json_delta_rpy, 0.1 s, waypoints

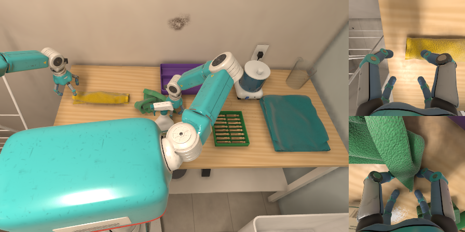R 422 -334 14, 0 1 -100, -41 -91 -1, 54, tips 0 -34 123, 34 0 123, 0 34 123, -33 0 123. L 565 179 103, 7 -1 -100, 60 -80 5, 77, tips 0 45 123, 45 0 123, 0 -45 123, -45 0 123. Base. Camera -244 -152 992, 54 -15 -83, -18 -98 7

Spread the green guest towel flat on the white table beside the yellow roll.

{"right": {"position": {"x": 0.3, "y": -0.1, "z": -0.3}, "grip": 0.35, "thumb": {"thumb_x": 0.0, "thumb_y": 5.0, "thumb_z": 0.0}, "index": {"index_x": -6.0, "index_y": 0.0, "index_z": 0.0}, "middle": {"middle_x": 0.0, "middle_y": -4.2, "middle_z": 0.0}, "ring": {"ring_x": 5.1, "ring_y": 0.0, "ring_z": 0.0}}, "left": {"position": {"x": 0.7, "y": 0.1, "z": -1.1}, "rotation": {"roll": 0.1, "pitch": 0.4, "yaw": 0.0}, "thumb": {"thumb_x": 0.0, "thumb_y": 0.5, "thumb_z": 0.0}, "index": {"index_x": 0.4, "index_y": 0.0, "index_z": 0.1}, "middle": {"middle_x": 0.0, "middle_y": -0.5, "middle_z": 0.2}, "ring": {"ring_x": 0.4, "ring_y": 0.0, "ring_z": 0.0}}, "base": {"forward": -1.0, "left": 0.0, "turn_left": 0.0}}
